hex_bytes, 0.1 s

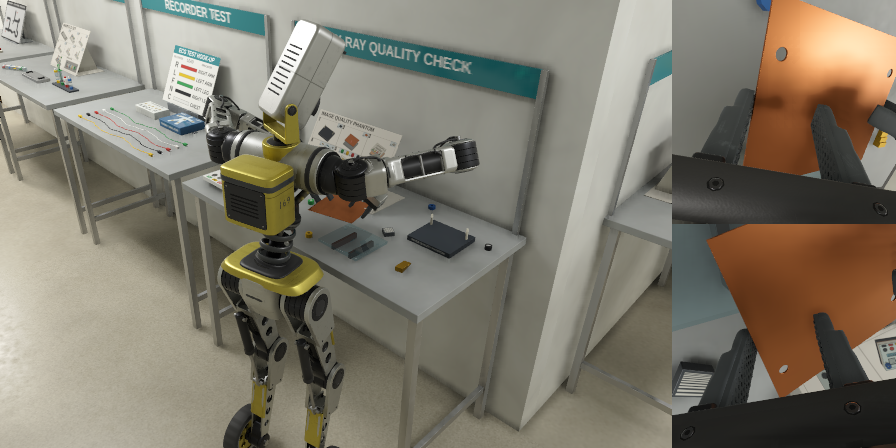R 78 883 1665, -32 85 41, -73 -50 47, 46. L -37 881 1737, 51 85 -11, 73 -50 -46, 46. Base. Camera 984, 0 49 87, 100 0 0

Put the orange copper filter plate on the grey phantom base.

80080080080080080097F7FA80380780080080097480A8007E8
